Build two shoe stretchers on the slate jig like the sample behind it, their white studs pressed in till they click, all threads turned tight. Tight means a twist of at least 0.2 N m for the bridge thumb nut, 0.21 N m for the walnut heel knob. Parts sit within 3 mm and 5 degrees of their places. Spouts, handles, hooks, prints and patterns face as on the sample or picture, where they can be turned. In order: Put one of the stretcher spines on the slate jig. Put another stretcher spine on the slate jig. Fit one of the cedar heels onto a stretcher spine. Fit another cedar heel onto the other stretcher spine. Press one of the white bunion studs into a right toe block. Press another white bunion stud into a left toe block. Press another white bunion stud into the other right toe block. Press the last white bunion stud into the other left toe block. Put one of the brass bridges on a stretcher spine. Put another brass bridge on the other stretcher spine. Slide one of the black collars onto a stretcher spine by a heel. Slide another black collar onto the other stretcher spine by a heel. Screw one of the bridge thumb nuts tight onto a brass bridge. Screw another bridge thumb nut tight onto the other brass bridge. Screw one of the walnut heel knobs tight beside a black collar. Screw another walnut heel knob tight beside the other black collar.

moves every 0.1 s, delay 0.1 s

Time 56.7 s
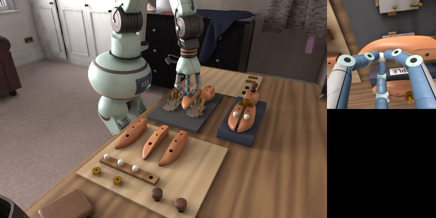C530 R523603462503600503591496542010t500487645i512506646m488507646e492471506

R500509500
R500507500
R500505500
R500503500
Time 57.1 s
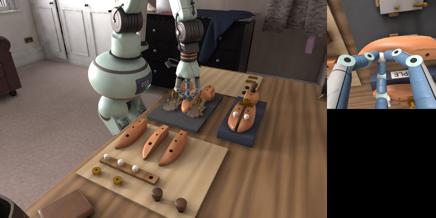C530 R523607462502600503591497541010t500487645i512506646m488507646e494473504

R500501500
hold
hold
R500504500
R500508500
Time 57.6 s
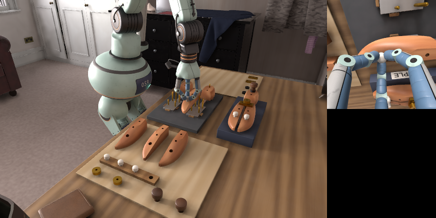C530 R523607462502600503591497541010t500487645i512506646m488507646e494473504

R501511500
R501513500
R500514500
R500514500
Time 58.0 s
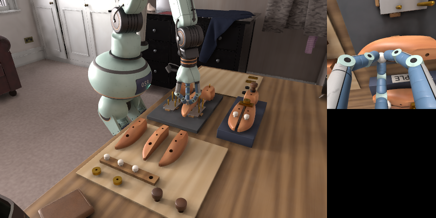C530 R523612462502600503591497541010t500487645i512506646m488507646e496476501

R500511500
R500506500
R500503500499500500500
hold
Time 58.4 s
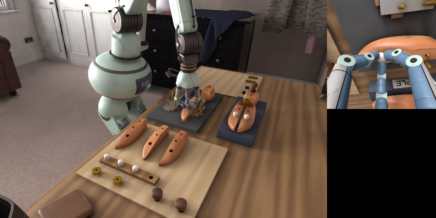C530 R523617462502600503591497541010t500487645i512506646m488507646e498479498

hold
Rt500511495i483491490m515490491
Rt500504498i494497497m505497497
Rt500499500i501500500m499500500
Rt500497500i503502500m498502500
Rt500495500i504502500m496502500
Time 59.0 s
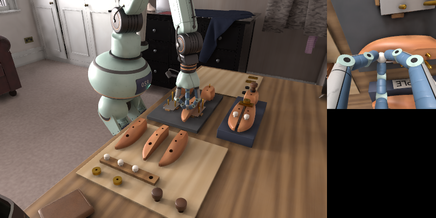C530 R523617462502600502591497541014t500486646i513507647m487508646e498479499

Rt500492500i507504500m494504500
Ri505503500
Rt500496501m496502501
R500499500i501501500
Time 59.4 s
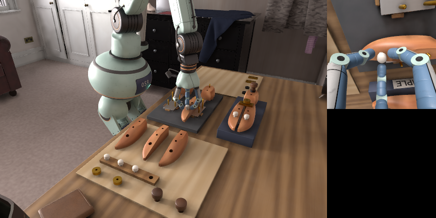C530 R523617462502600502591497541028t500478646i519511646m481511646e498479499

R499491500m499500500
R497483496
R490483483
R482487468
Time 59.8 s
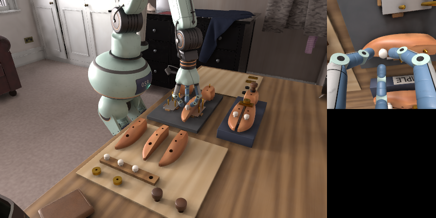C530 R522612461502600502591497541030t500477647i520511646m480512646e496476500

R477495459500500501500
R476501456
R475503454
R474504455499499500500
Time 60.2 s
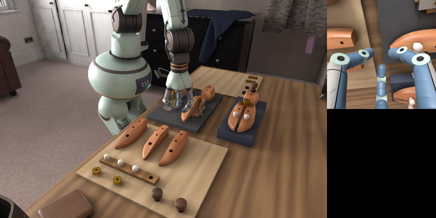C530 R511610443501600502591498541030t500477647i520511646m480512646e491478494

R474504455
R475503456499500501500
R475503454
R475504455
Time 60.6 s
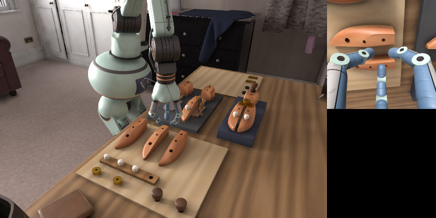C530 R499612423501600502591498542030t500477647i520511646m480512646e485485483

R474504454
R474503455498500501500
R475503456
R476503456
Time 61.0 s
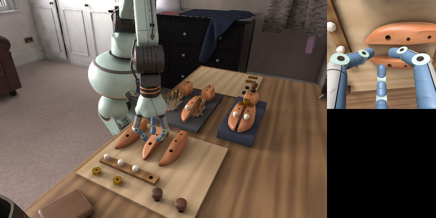C530 R487613403500600501591499542030t500477647i520511646m480512646e479496472

R477503458499499500500
R479504463
R485506474
R492507486
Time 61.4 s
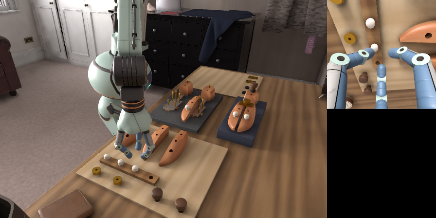C530 R477615386500600501591500543030t500477647i520511646m480512646e472509463

R497505494
hold
hold
hold
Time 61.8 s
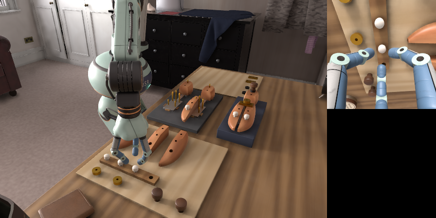C530 R476617383500600500591500542030t500477647i520511646m480512646e471514461

R500509500
R500518500
R500520499
R500517499
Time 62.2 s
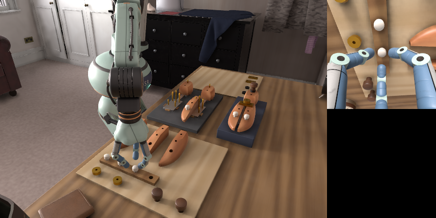C530 R476622383500600500591500542030t500477647i520511646m480512646e471516460

R500510500
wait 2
R500500500
Rt500505500i496498500m504498500
hold
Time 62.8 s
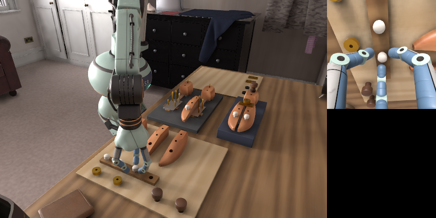C530 R476626383500600500591500542030t500477647i520511646m480512646e471519459

Rt500505500i496498500m504498500
Rt500505500i496498500m504498500
Rt500505500i496498500m504498500
Rt500505500i496498500m504497500
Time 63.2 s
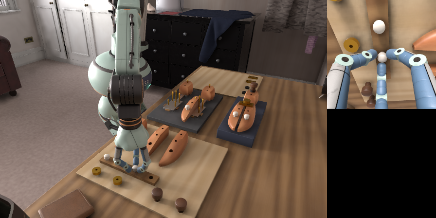C530 R476626383500600500591500542019t500483647i515509647m485509646e471519459

Rt500505500i496497500m504497500
Rt500502499i498498499m502499499
Rt500504497i493496496m506496496
Rt500508495i489494493m510494493
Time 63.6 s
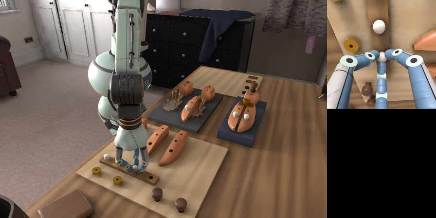C530 R476625383500600500591500542013t500487647i513508647m487508647e471519459

R500499500m511494494
R500492500
R501483501m510494495
R506474504
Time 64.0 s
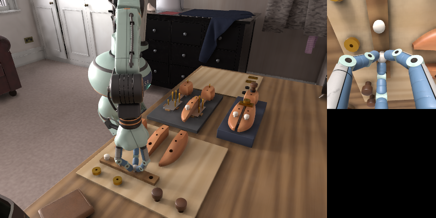C530 R476624383500600500591500542012t500487646i512507646m488507646e471518459

R512470509
R523476516
R532487522
R538494526
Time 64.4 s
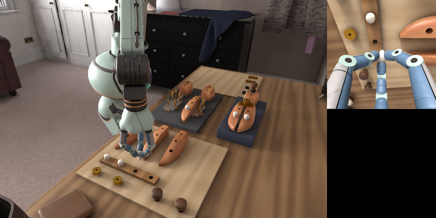C530 R482613387500600500591500542012t500487646i512507646m487507646e474508464

R539498527
R536501525
R530503521
R518508512
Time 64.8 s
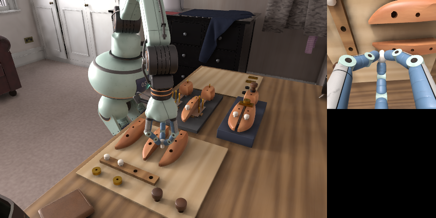C530 R499612398500600500591500542012t500487646i512507646m487507646e483501470

R508511505
R502508501
hold
hold
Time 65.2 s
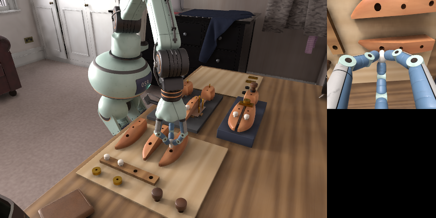C530 R504615402500600500591500543012t500487646i512507646m487507646e486502471

hold
R500504500t500512494i485491491m516492491
R500507500t500516491i480489487m520489487
R500507500
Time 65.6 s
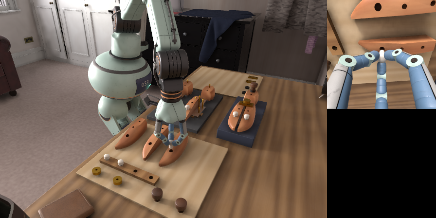C530 R504616402500600500591500542011t500488646i512507646m488507646e486502470

R500505500
R500505500
R500505500
R500505500
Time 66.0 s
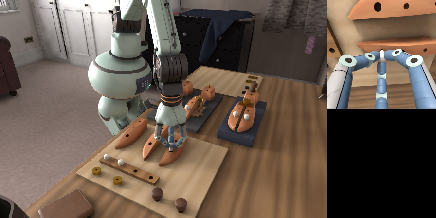C530 R504619402500600500591500542010t500488646i512507646m488507646e486503470

R500504500
R500503500
hold
hold
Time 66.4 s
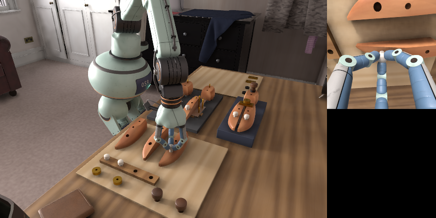C530 R504620402500600500591500543010t500488646i512507646m488507646e486505469

hold
R500504500
R500508500
R500509500
R500511500
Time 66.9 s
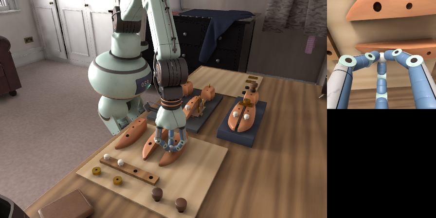C530 R504622401500600500591500543010t500488646i512507646m488507646e487505469

R500514500500500501500
R500516500
R500516500
hold
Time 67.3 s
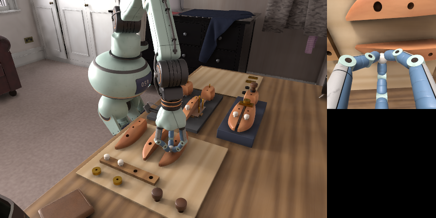C530 R504622401500600499590501543010t500489645i512507645m489508645e487506468

hold
R500506501
R500495501
R501479502
R502464505
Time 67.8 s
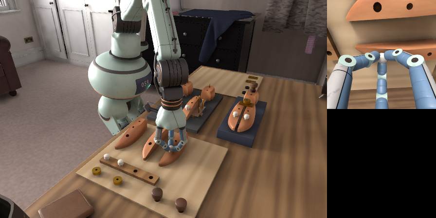C530 R504622402499600500590501543010t500488645i512507645m488508645e487505469

R506460514
R510465523501500499500
R515474532
R520483541
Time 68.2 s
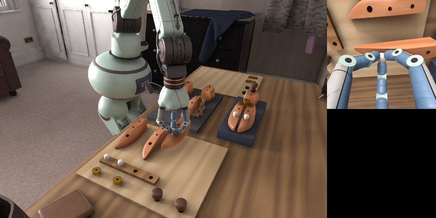C530 R506606407500600500591500542010t500489645i512507646m488508645e487493477

R521489545502500500500
R522493546503500499500
R522494546
R522494546
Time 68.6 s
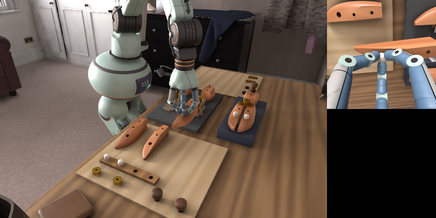C530 R516600426501600501591499542010t500489645i512507646m488508645e490482489

R522494546502500499500
R521495545
R519498542502500499500
R517503537
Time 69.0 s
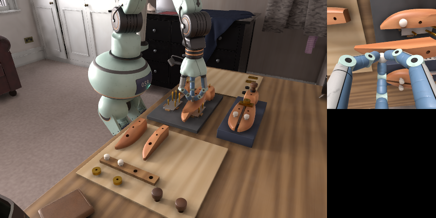C530 R526598446502600502591497542010t500489645i512507646m488508645e493475500

R510509521
R504513507
R501510501
hold
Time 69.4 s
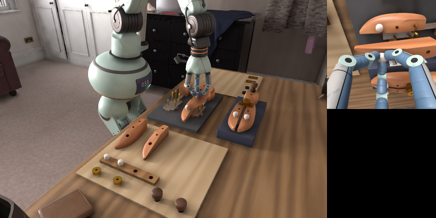C530 R531601457502600503591496542010t500489645i512507646m488508645e496474504

Ri479488486m519488487
R499500500501500500500
hold
hold
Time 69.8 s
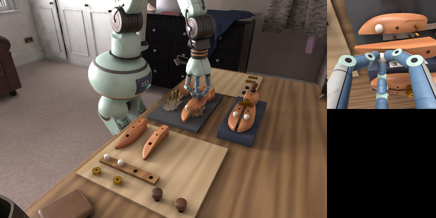C530 R531602457503600504591496542010t500489645i512507646m488508645e496474503

hold
R500504500499501500500
R500507500499502500500
R500508500
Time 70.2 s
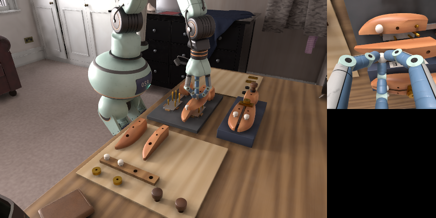C530 R531603457503600504591496542010t500489645i512507646m488508645e496475503

R501508500
R500507500
R500506500
hold
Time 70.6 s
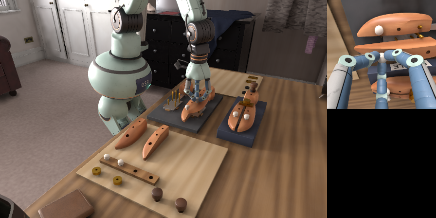C530 R531606457503600503591496541010t500489645i512507646m488508645e498476501

hold
hold
R500504500499500501500
R500508500
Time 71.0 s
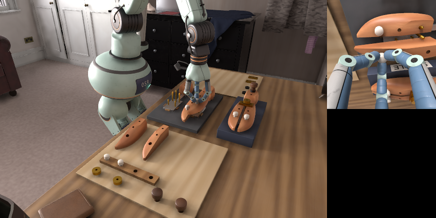C530 R531607457503600503591496541010t500489645i512507646m488508645e498477501

R501511500
R501514500
R500515500
R500514500
